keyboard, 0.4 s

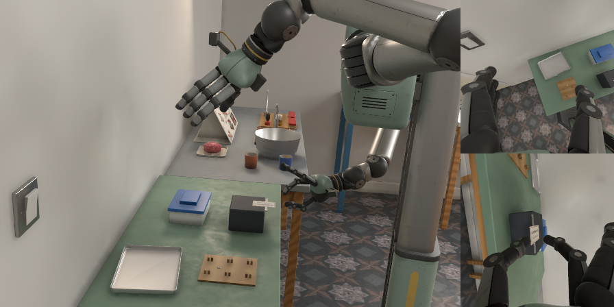R 218 652 1593, -93 24 -27, -25 -97 2, 21, tips 0 -20 145, 23 102 129, 0 18 147, -23 102 130. L -32 259 1099, -57 80 20, 46 11 88, 126, tips 0 76 145, 23 -74 147, 0 -74 147, -23 -74 147. Base. Camera 754, 2 31 95, 100 -5 0

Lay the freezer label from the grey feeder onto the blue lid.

R> a4 f7
